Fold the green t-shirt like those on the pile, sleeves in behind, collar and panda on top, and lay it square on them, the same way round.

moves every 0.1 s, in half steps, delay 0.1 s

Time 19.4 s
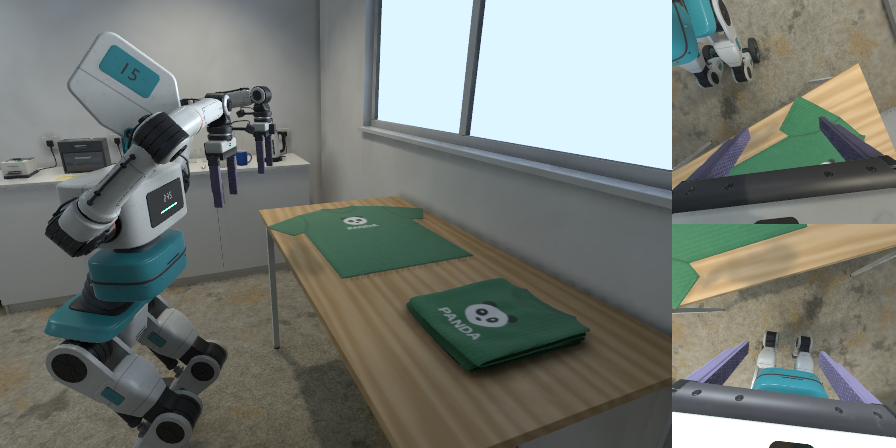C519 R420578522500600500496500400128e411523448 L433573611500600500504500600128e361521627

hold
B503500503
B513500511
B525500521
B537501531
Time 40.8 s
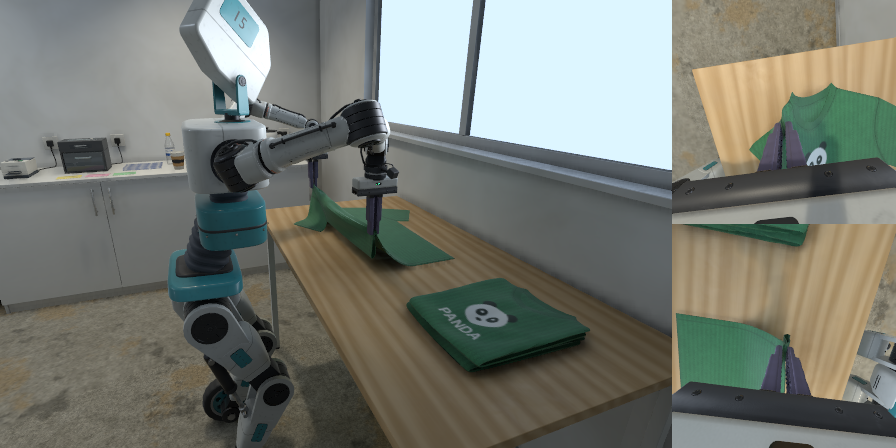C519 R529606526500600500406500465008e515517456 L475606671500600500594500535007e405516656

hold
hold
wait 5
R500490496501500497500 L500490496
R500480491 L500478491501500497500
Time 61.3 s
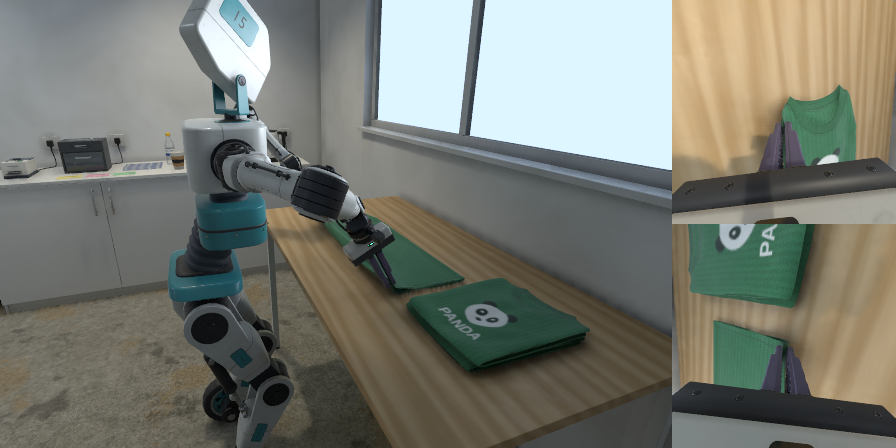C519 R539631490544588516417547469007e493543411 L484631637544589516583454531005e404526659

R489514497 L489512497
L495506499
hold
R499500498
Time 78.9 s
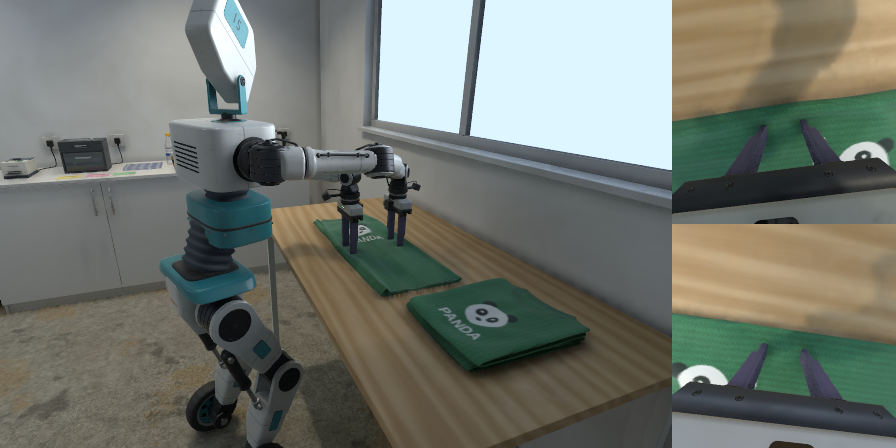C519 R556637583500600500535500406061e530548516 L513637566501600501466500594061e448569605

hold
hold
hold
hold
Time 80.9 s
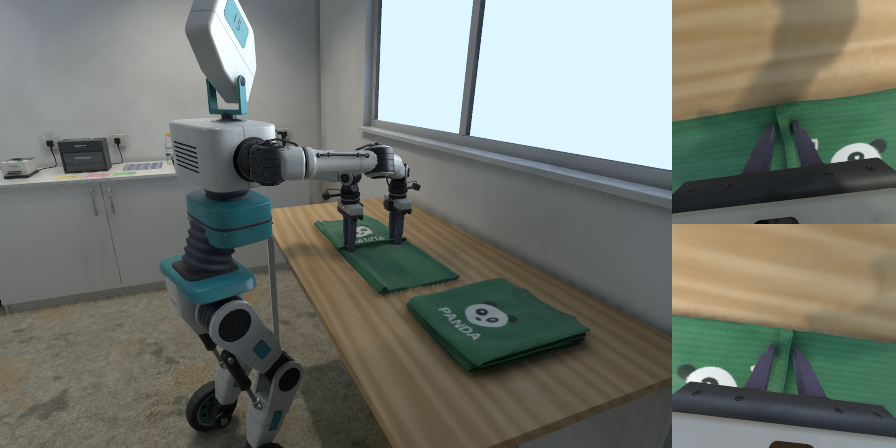C519 R557637583500600500535500406034e530548516 L513637566500600500466500594033e448569605

R502506499500500500493 L500506500500500500494
hold
hold
hold
R499506498498500501494 L498506501501500502494
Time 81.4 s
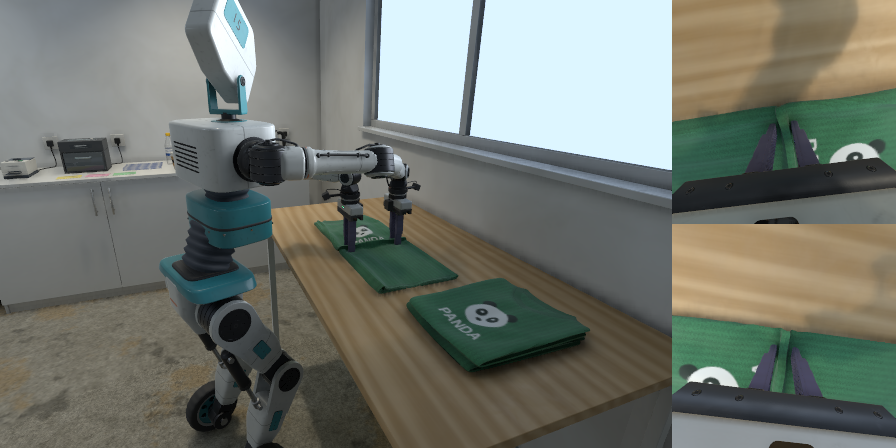C519 R557637583500600501535500406027e530548516 L513637566501600500466500594027e448569605

hold
R500506500
hold
R500506500500500500494 L499506503500500500494
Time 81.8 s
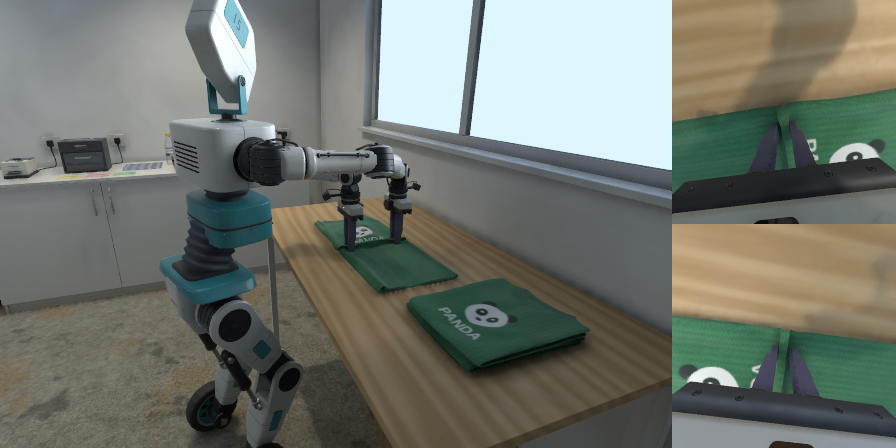C519 R557637583500600500535500406022e530548516 L513637566500600500466500594022e448569605

hold
hold
hold
R500506500500500500493 L498506501501500502493
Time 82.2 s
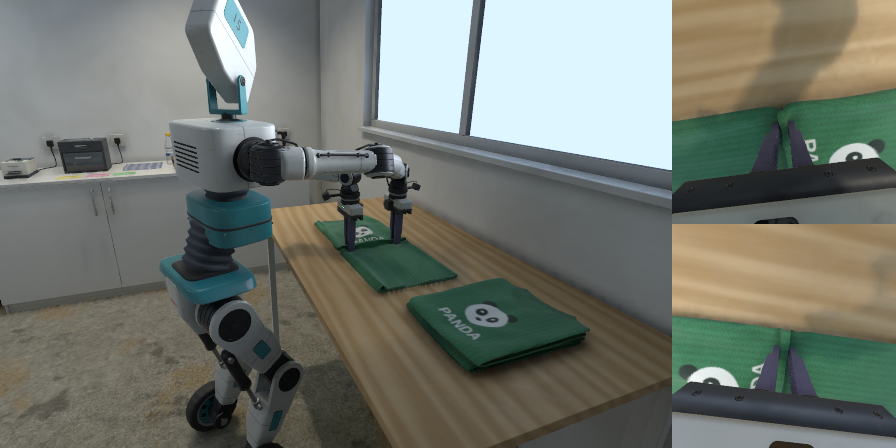C519 R557637583500600500535500406017e530548516 L513637566501600500466500594017e448569605

hold
hold
hold
R501506497500500500496 L498506501500500500496
hold
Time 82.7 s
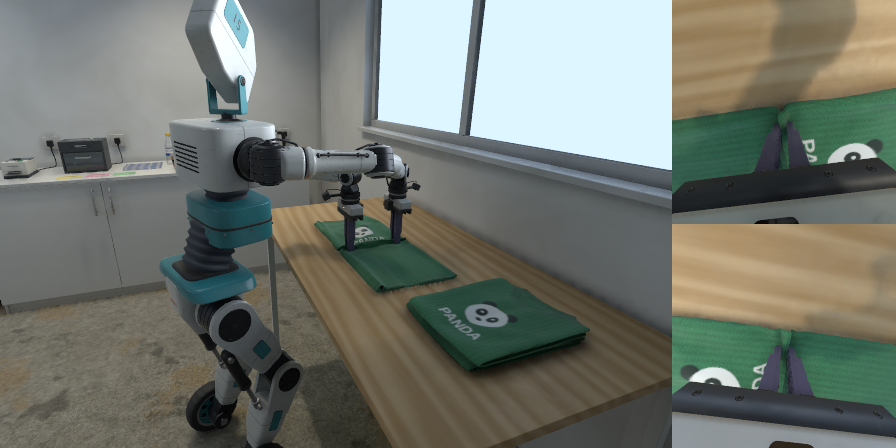C519 R557637583500600500535500406012e530548516 L513637566500600500466500594012e448569605

hold
hold
L498506501499500503495
L498506501499500503495
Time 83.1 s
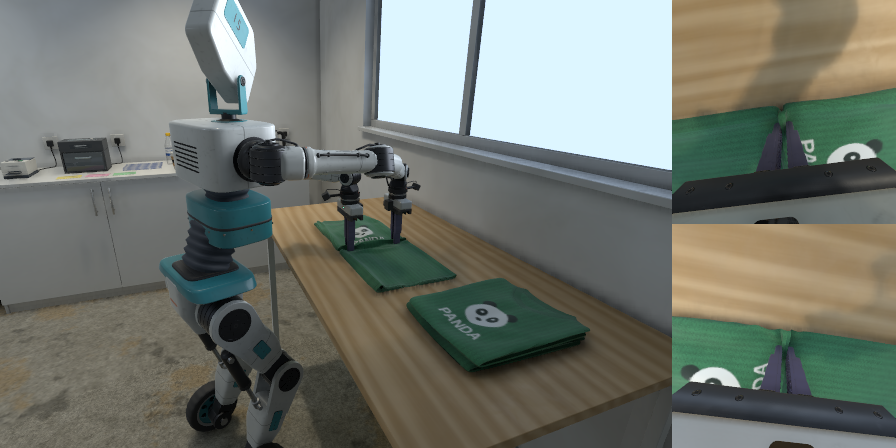C519 R557637583501600500535500406009e530548516 L513637566501600500466500594007e448569605

hold
L498506501500500500500
hold
hold
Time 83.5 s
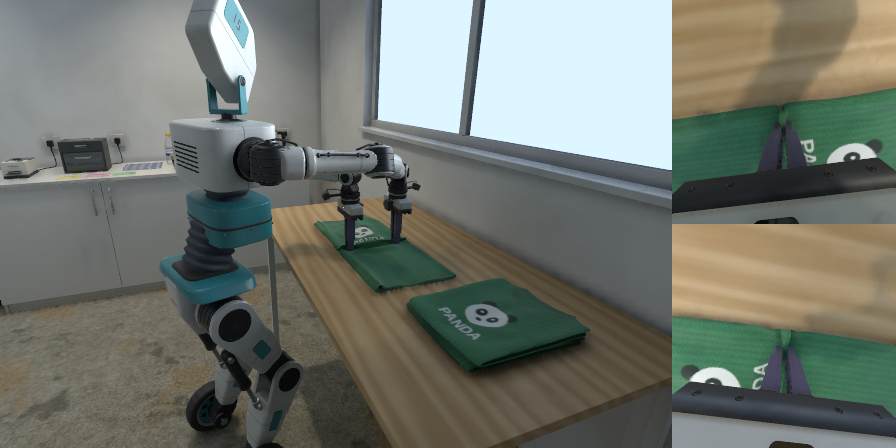C519 R557637583501600500535500406009e530548516 L513637566501600500466500594007e448569605

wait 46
R500488500 L498488501
R500468500 L497470502
R499456503e502470496 L498458504
R499456503e501472497 L498454501
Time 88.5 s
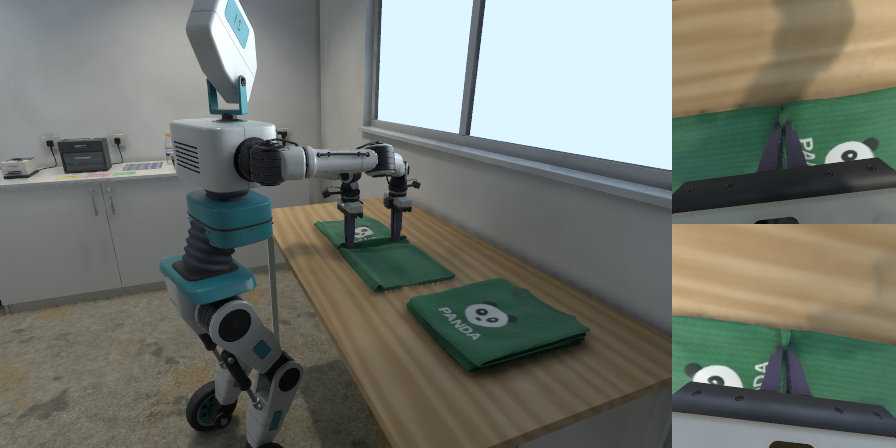C519 R557634583500600500535500406009e531546515 L513634566500600500466500594007e448568606

R499456503e500474500 L498456501
R499456503 L498458501
R498456501 L497458502
R499456503 L497456502
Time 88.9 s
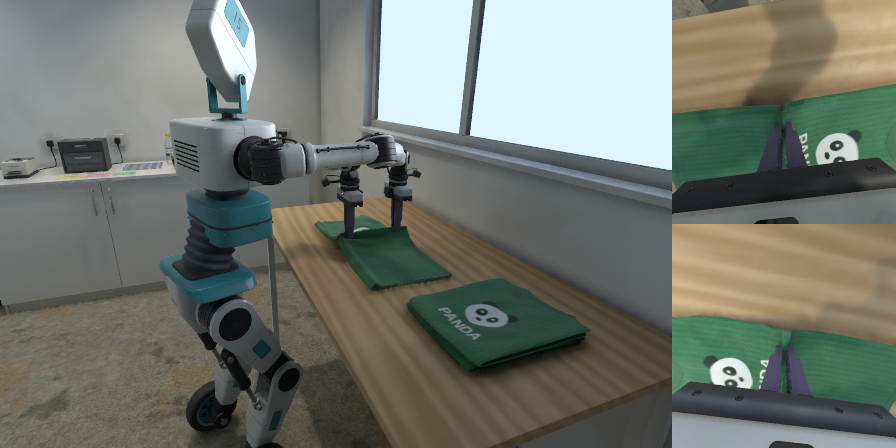C519 R556624583501600500535500406009e531540514 L512624567501600500466500594007e449563607

R499458503 L499456503
R499458503 L498458501
R498458501 L498456501e506468506
R499456503 L497456502e504456511
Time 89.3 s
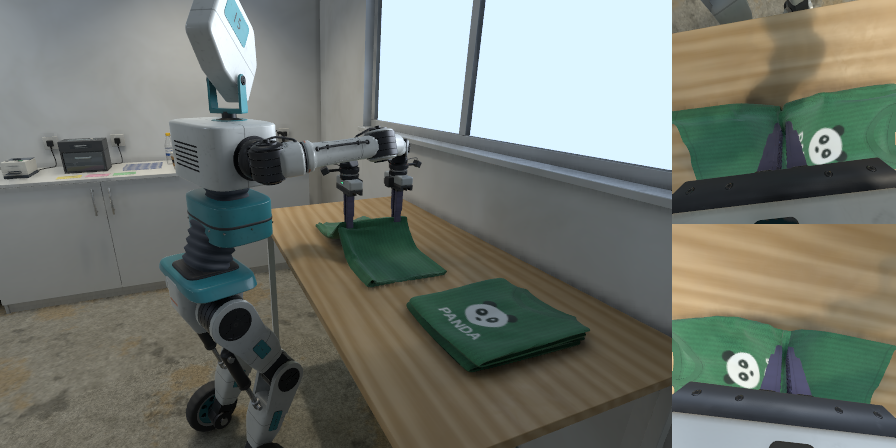C519 R556614584500600500535500406009e531536514 L512614567500600500466500594007e450559608

R499456503 L498456504e501458511
R499456503 L497456502e503460505
R496458500 L496458500e502462503
R493458500 L493460500e502464503
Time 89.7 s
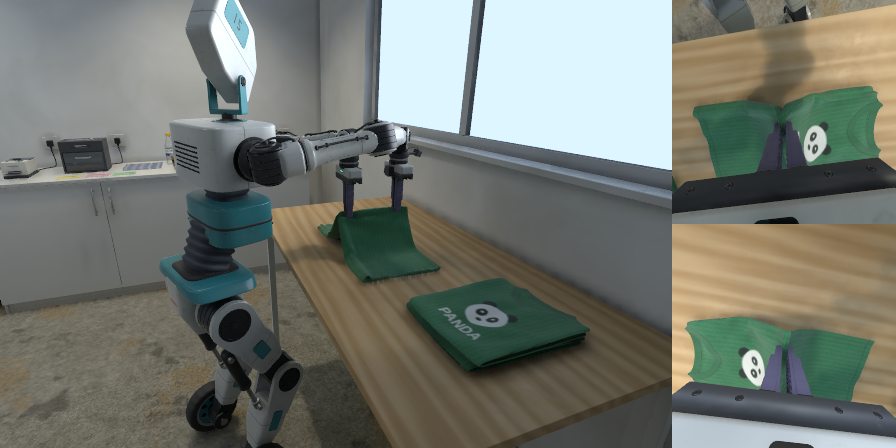C519 R556605584500600500535500406008e530531514 L511605568501600500466500594007e450550610

R493460500 L493460500e501462506
R493460500e498490501 L493460500e499458505
R493458500e496476500 L492458498e498462504
R495460499 L492458498e497462502
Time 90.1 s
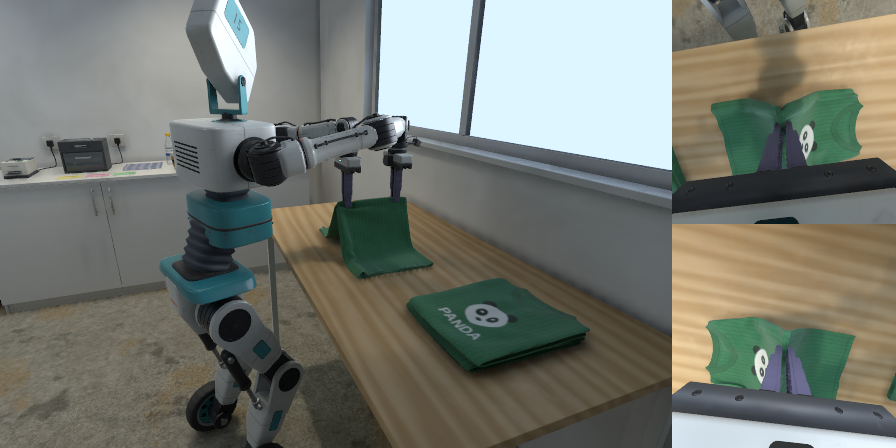C519 R554595584500600500535500406008e530528513 L510596568501600500466500594007e450541611

R493458500 L493458500e497456499
R493458500 L493458500
R493458500 L493458500
R493458500 L493458500e496468498
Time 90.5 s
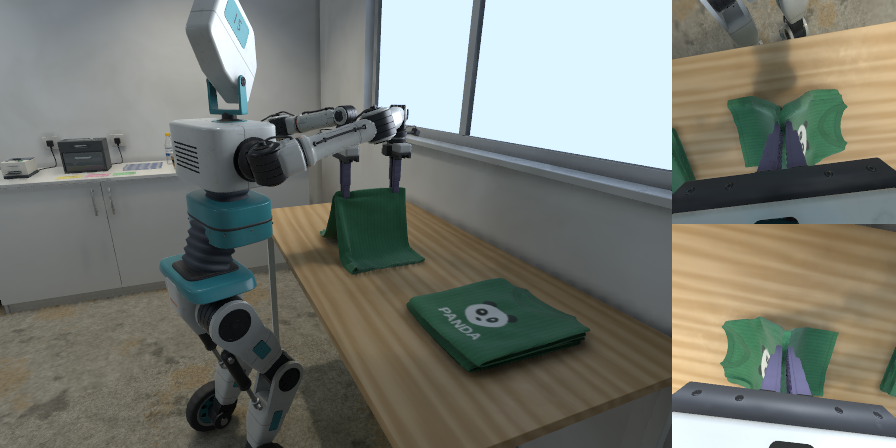C519 R553586584500600500535500406008e529522513 L508586567500600500466500594007e449533612

R493460500 L491460500e491458500
R493458500 L491458500e494460497
R493458500 L492458498e493462495
R493458500 L492458498e492460493
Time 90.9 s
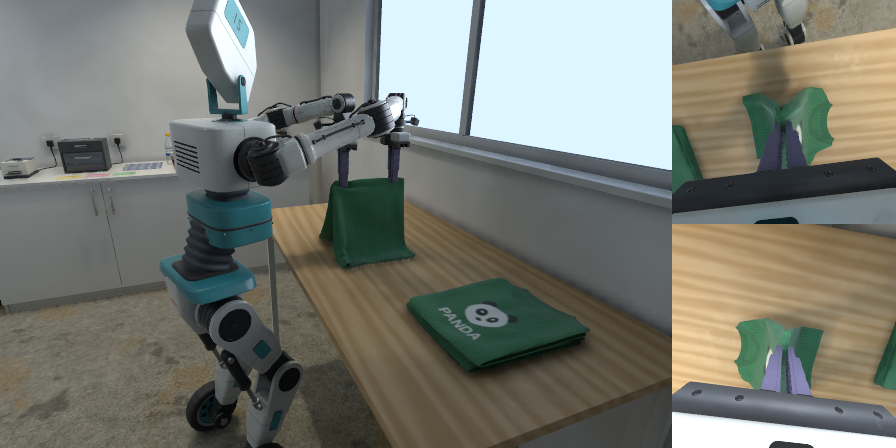C519 R551577584500600500535500406008e527518513 L506577567500600500466500594007e448526612

R493458500 L493460500e492464493
R493460500 L493458500
R493460500 L493458500e492468493
R492460498 L492460498e488460491
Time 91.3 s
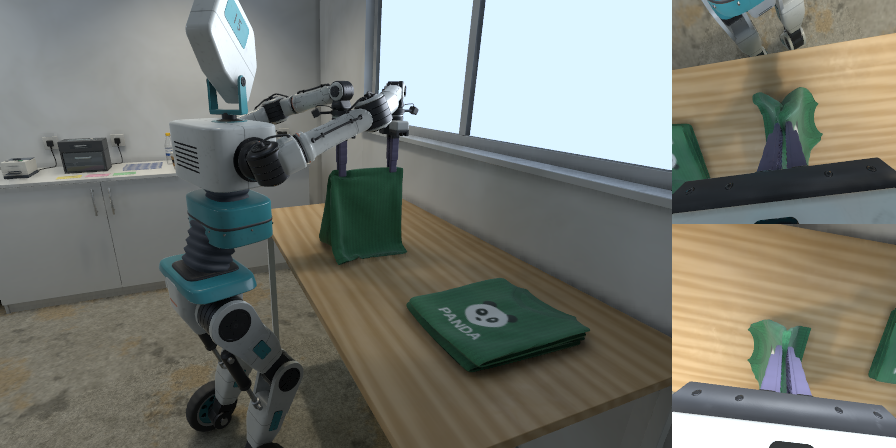C519 R550568584500600500535500406008e525514514 L505568567500600500466500594007e446518610

R493458500 L493458500
R493458500 L493458500
R493458500 L492458498e491470489
R493458500 L493460500e486462487
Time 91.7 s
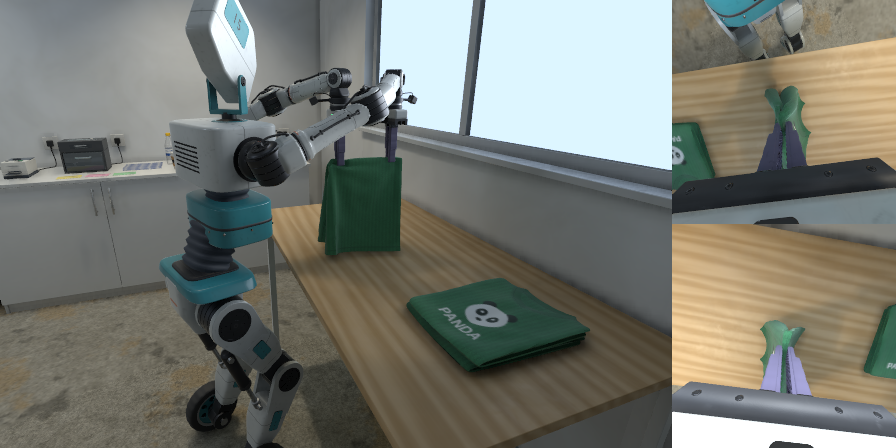C519 R548559584500600500535500406008e523511515 L503559567500600500466500594007e444511608

R493458500 L493458500e488468486
R493462500 L493462500
R497476499 L495476499
hold
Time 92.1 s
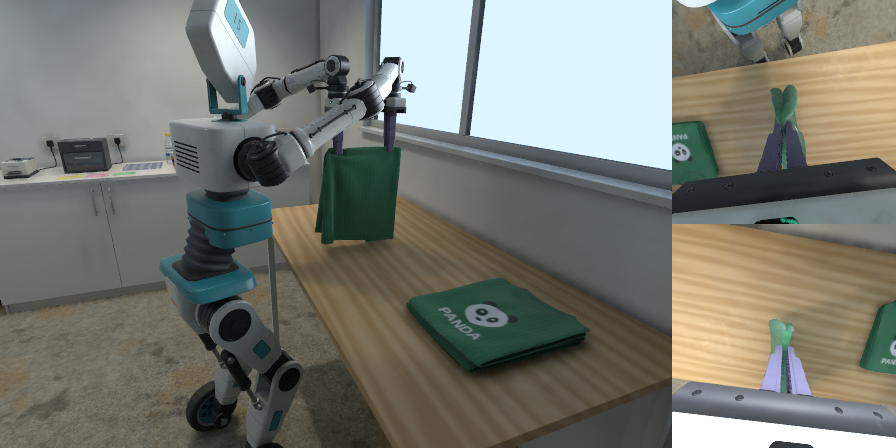C519 R546550583500600500535500406008e520507517 L502550567500600500466500594007e441505606

R500500500
hold
hold
hold
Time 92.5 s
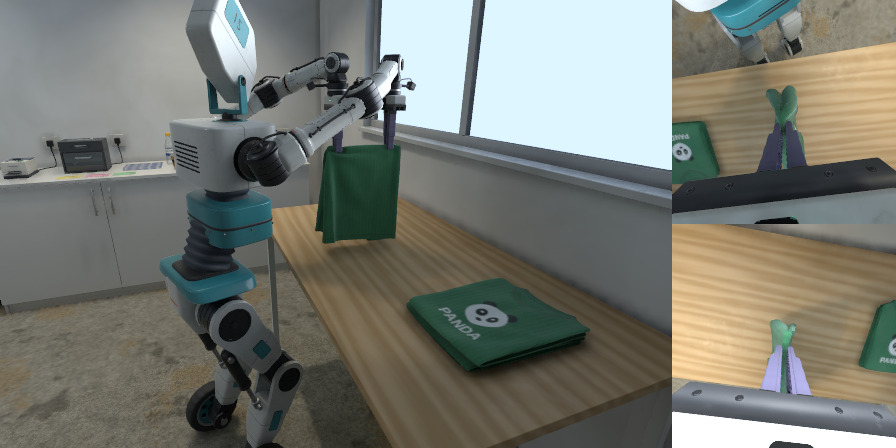C519 R546549583500600500535500406008e519507518 L502549567500600500466500594007e441504605

hold
hold
hold
hold
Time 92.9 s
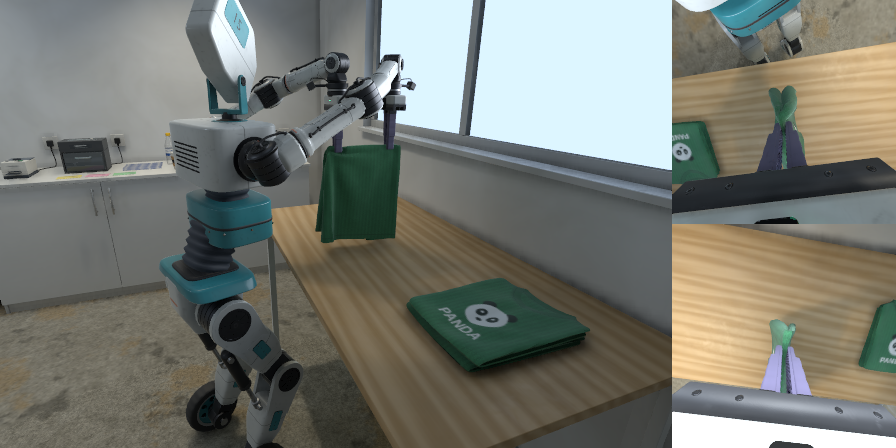C519 R546549583500600500535500406008e519506518 L502549566500600500466500594007e441504606

hold
R499492498501502502500 L498492504501502502500
R498484497501504502500 L494484506503504501500e490482494
R495480496503506501500 L490480506503506501500e485476495
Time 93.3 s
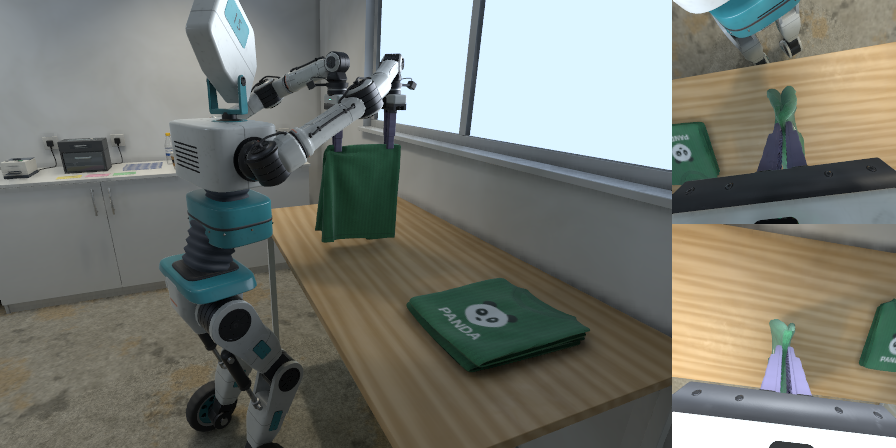C519 R546548583500600500534501406008e519506518 L501548567500600500467499594007e441504605

R494478497503508501500 L489478509503508501500e486478496
R495476499503508501500 L490476510503508501500e488482495
R493478500503510501500 L491476512503510501500e488480495
R492480498504512500500 L488480516504512502500e486482496
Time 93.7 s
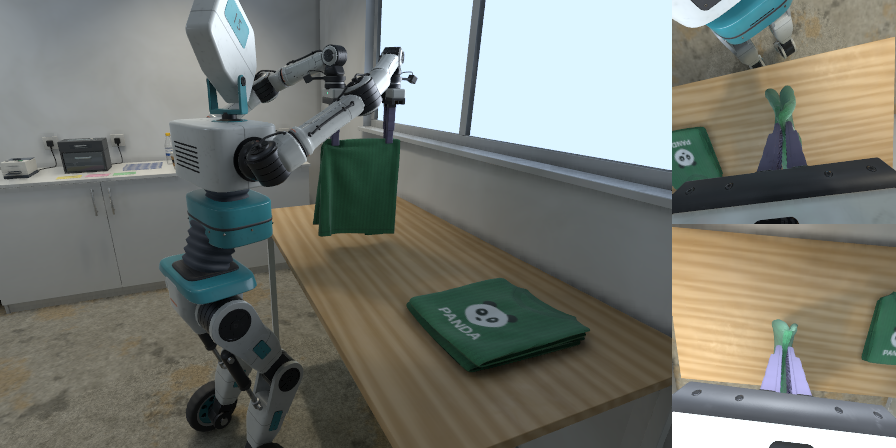C519 R545543583499600502528503404008e518504517 L499543569500600503472497596007e438499604

R493482495505512501500 L487482517505512501500e487482498
R493486495505514501500 L489486520507514500500e485484502
R494490497505516501500 L488490523508516502500e483484503
R492492498507518500500 L487492526506518503500e482484505
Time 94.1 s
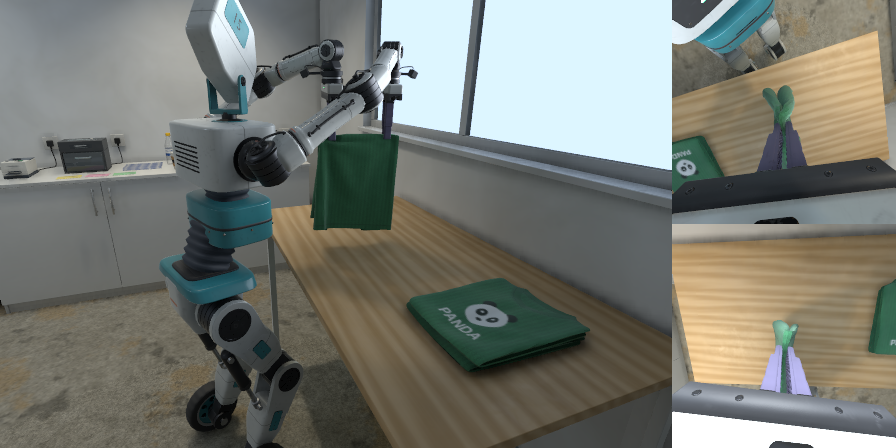C519 R543540582499600506518506402008e519503514 L496540573499600507482493598007e435495604

R490492499508518502500 L486492529508518502500e482486508
R490492499510520501500 L487492533509520500500e478484510
R488492500509522500500 L488492535510522501500e474482508
R486492499509522500500 L487492537510524501500e477486513
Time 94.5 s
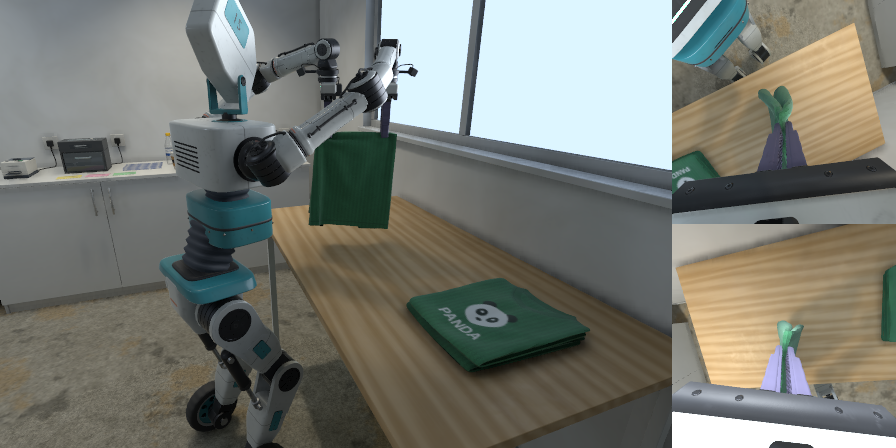C519 R541538581500599514501514401008e521501506 L493538581500599514499486599007e429491606

R487492501510524501500 L488494539510524501500e479492519
R485494502512526500500 L490494543511524499500e477494525
R483494503511526499500 L492492546512526498500e471488521
R483494503512526498500 L492492546512528498500e466484517
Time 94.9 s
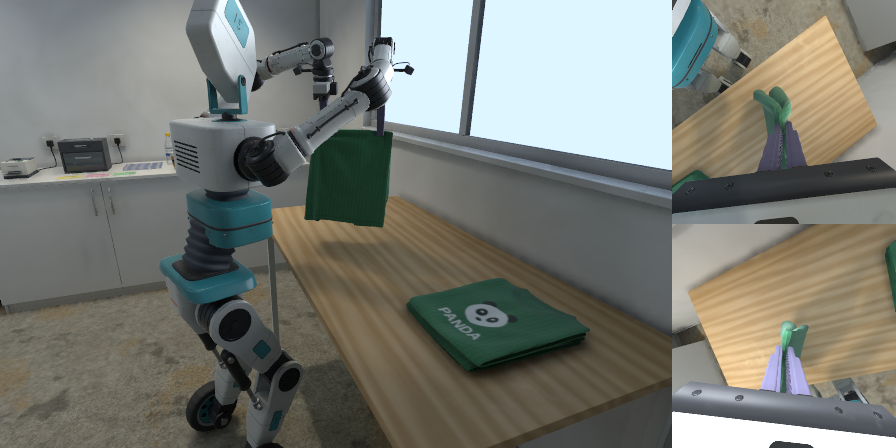C519 R538537582503598520485520403008e522500501 L491537589504598520515479597007e426490610

R483494503512528498500 L493494548512528498500e467488519
R481494504512528498500 L496496549512528498500
R482494505511528496500 L498494549511528496500
R481496506511528496500 L499494547511528496500
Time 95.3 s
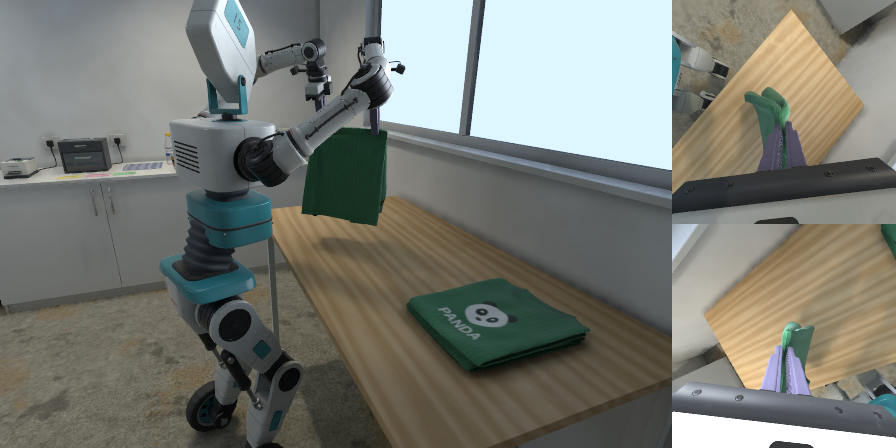C519 R534536582511595528466530411008e522499494 L490536599511595528535470589007e419487615

R480496505511528496500 L499496547511528496500
R480496505510526494500e487480485 L502496545512528493500
R479496507510526494500 L504496544512526493500
R479496507510526494500 L503498542510526494500
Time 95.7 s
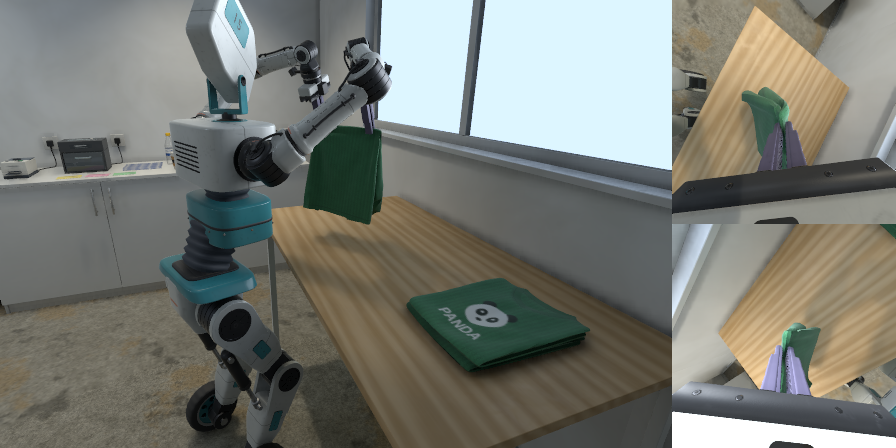C519 R529535584523592533448540425008e519494490 L490535611523592533552460575007e410489624

R481498506508524493500 L504498539508526493500
R482498508508524493500 L506498535508524493500
R482498508508522493500 L507496533508520493500e472510523
R484498504506520494500 L507498528508518493500e472510520
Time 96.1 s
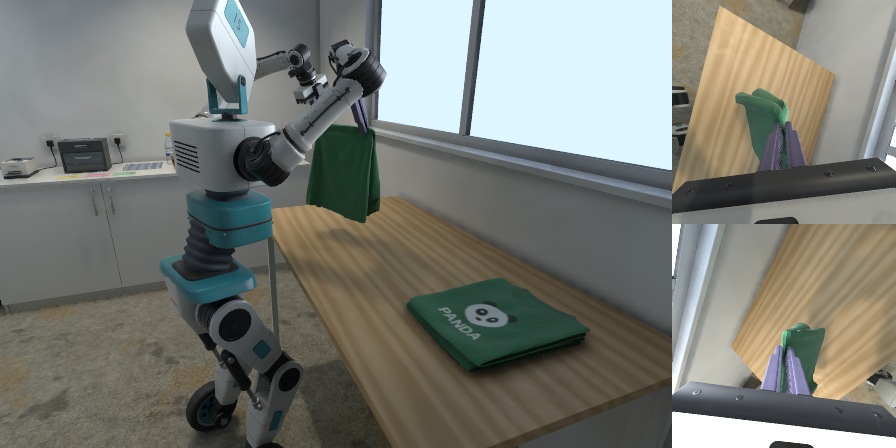C519 R525534586532589533438546436008e517491490 L491534618532589533562454564007e406492629

R484498504504516495500 L505498525506518494500e476510518
R490498503502510496500 L504498516
hold
R502500499
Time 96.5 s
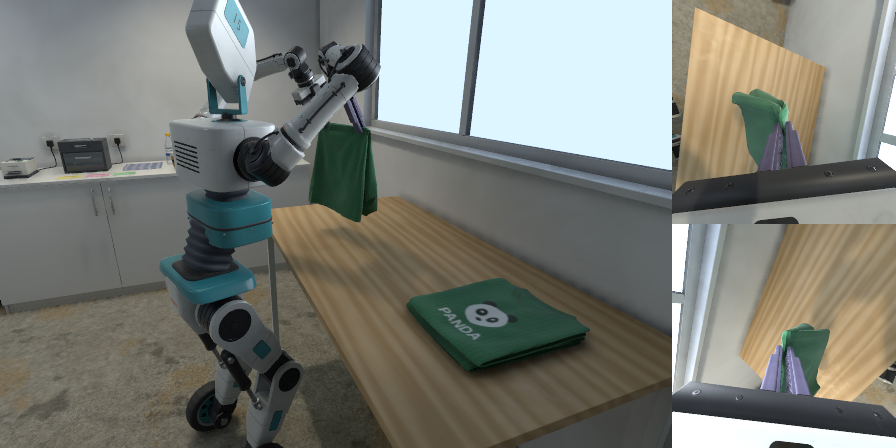C519 R522534586538587532434550444008e514488492 L492534622538587533566450556007e401494633

hold
hold
hold
R500500500
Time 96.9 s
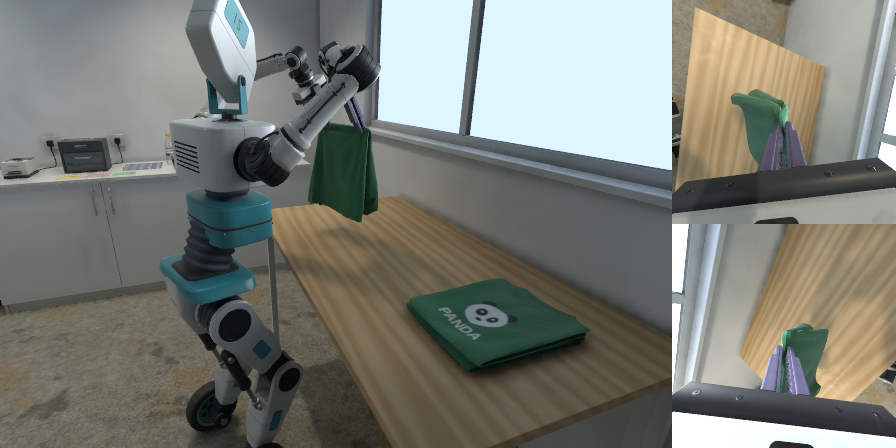C519 R523534586538587532434550444008e514488492 L492534622538587533566450556007e401494633

hold
hold
hold
L500500500500502500500
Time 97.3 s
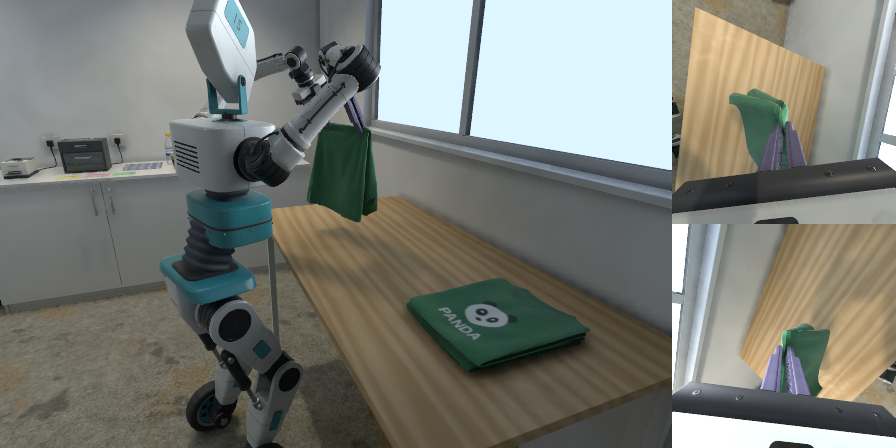C519 R523534586538587532434550444008e514488492 L492534622538587533566450556007e401494633

hold
hold
hold
hold
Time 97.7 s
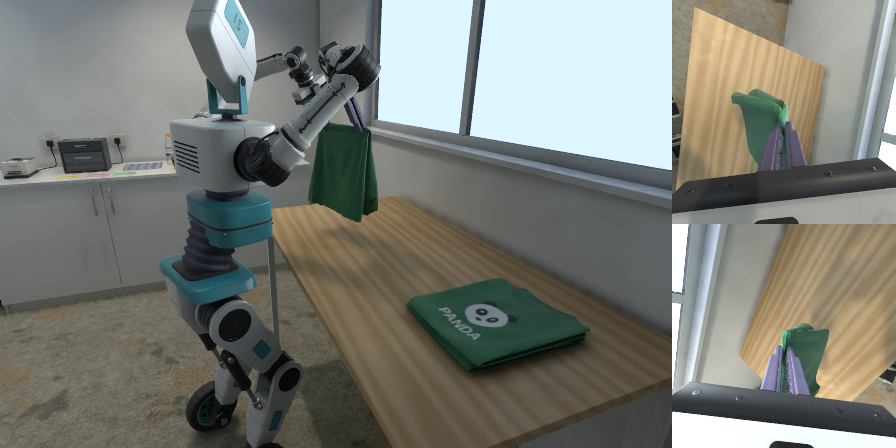C519 R523534586538587532434550444008e514488492 L492534622538587532566450556007e401494633

hold
hold
hold
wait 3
R502502499504500502500 L501496497504500502500
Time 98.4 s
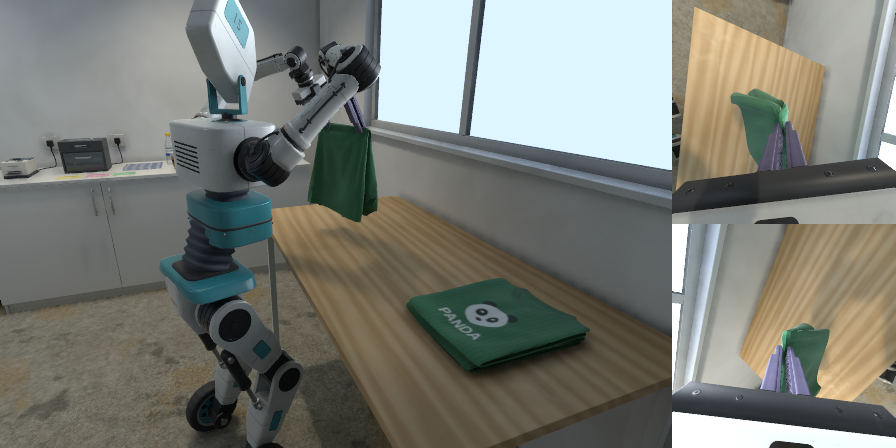C519 R523534586538587532434550444008e514488492 L492534622538587532566450556007e401494633

R502504496506500503500 L501492495506500503500
R505506493507500505500 L505488493507500505500
R503506494508500507500 L505486493509500508500
R505506493510500510500 L507486492512500509500
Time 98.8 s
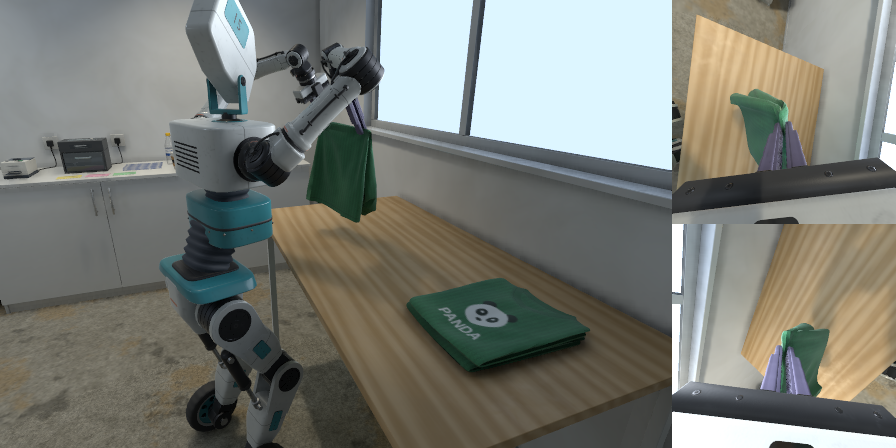C519 R523535585535586536432550446008e515490490 L493532621535586536568450554007e403492631

R505506493510500510500 L508486491512500509500
R507508492512500509500 L508484491512500509500
R505508493512500509500 L508482491512500509500
R505508493513500511500 L510482490514502508500
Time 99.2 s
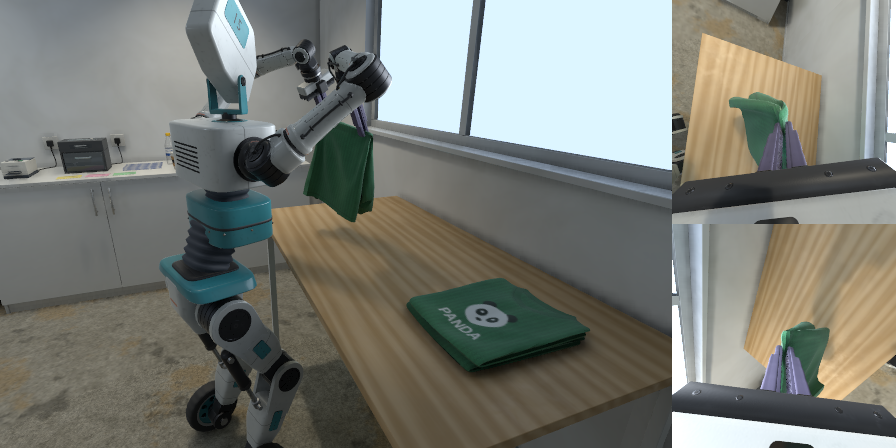C519 R525537584529585543429550450008e519494483 L494529619529585543571451550007e409489624

R505508493513500511500 L509482488514502508500
R506508494510500510500 L509482488512500509500
R506506494509500508500 L507484489512500509500
R504506495509500508500 L508486491512500509500
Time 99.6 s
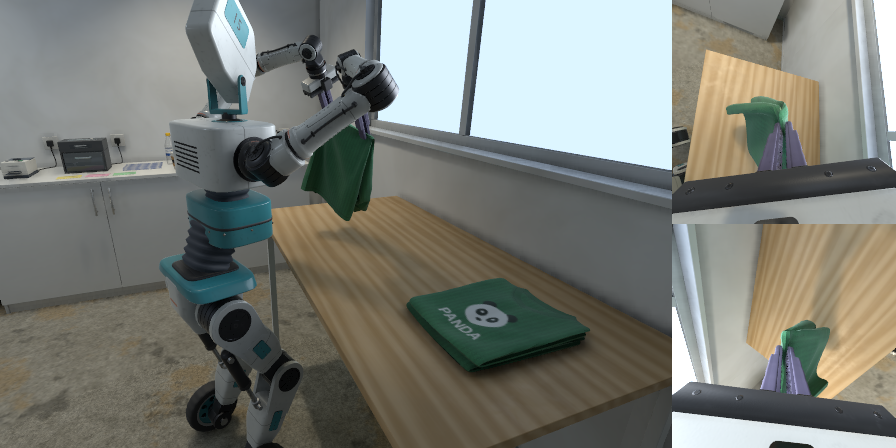C519 R526539583522583551425548455008e522499477 L497525616523583551575452545007e415487617

R503506494509500508500 L507488489509500508500
R502504496508500507500 L506488490508500507500e512490468
R502502496507500505500 L506490494507500505500e506488471
L502494496e502492483
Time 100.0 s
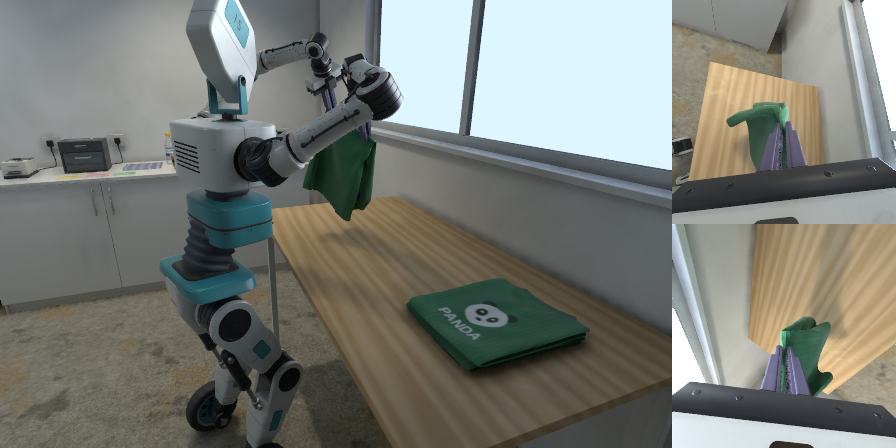C519 R527540582518581556422547458008e524503472 L498523614518581557578453542007e420485610

hold
hold
hold
hold
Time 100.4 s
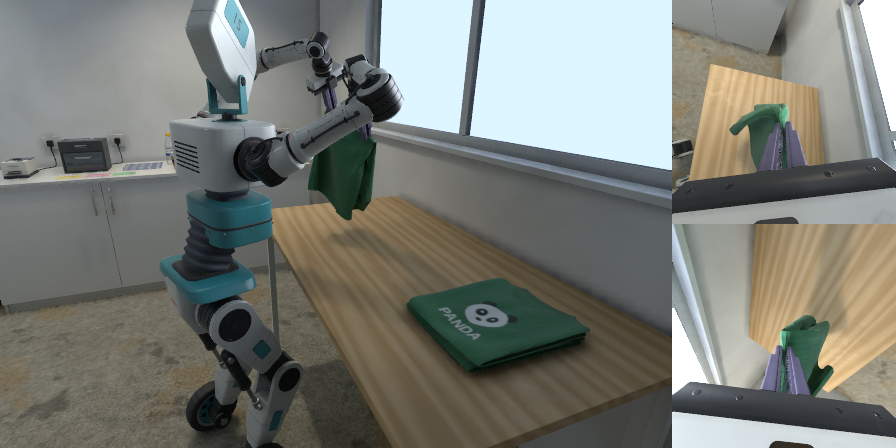C519 R527540581517580557422547458008e525504471 L498522614517580557578453542007e420484607

hold
R500500500
hold
hold
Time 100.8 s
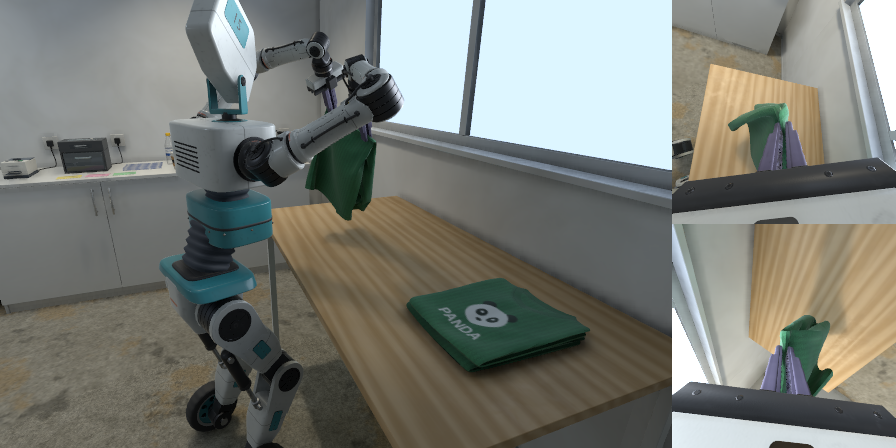C519 R527540581517580557422547458008e525504471 L498522614517580557578453542007e420484607

hold
hold
hold
R500500500
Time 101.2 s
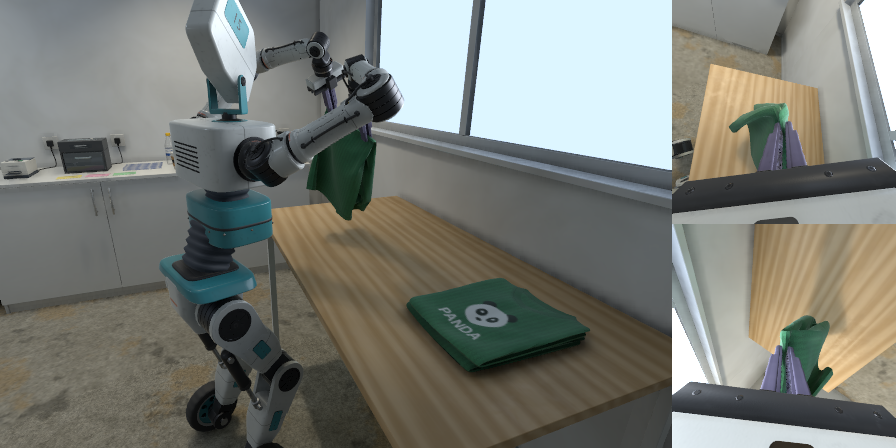C519 R527540581517580557422547458008e525504471 L498522614517580557578453542007e420484607

hold
hold
hold
hold
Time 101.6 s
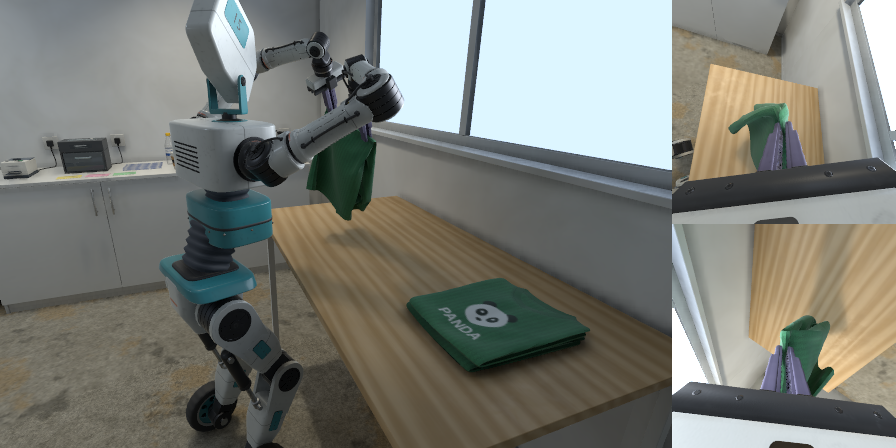C519 R527540581517580557422547458008e525504471 L498522614517580557578453542007e420484607

hold
hold
hold
hold
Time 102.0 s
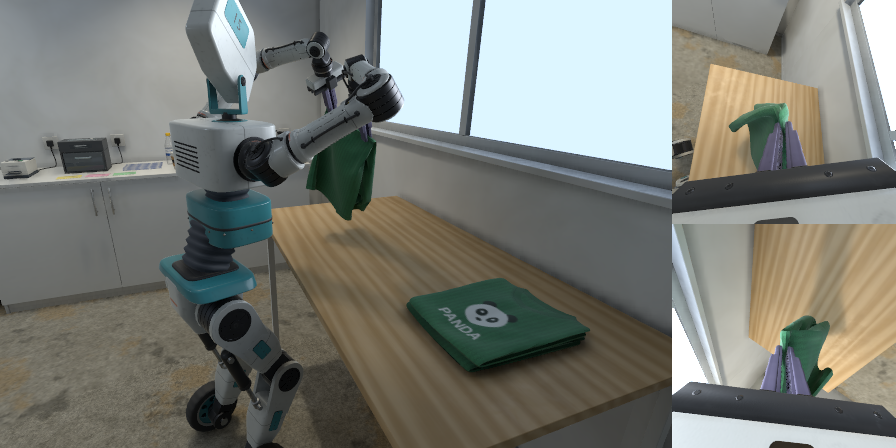C519 R527540581517580557422547458008e525504471 L498522614517580557578453542007e420484607

hold
hold
hold
hold
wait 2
